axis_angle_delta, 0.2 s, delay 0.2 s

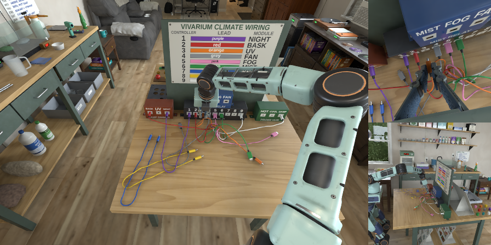R 649 72 97, 37 -1 -93, -3 -100 0, 12. Base. Camera 2 138 669, 71 3 -70, 4 -100 0

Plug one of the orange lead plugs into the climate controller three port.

position: 1.7 -0.1 -3.2; rotation: 0.25 -0.20 0.95 1.8; gripper: 0.0
base: 0.0 0.0 0.0
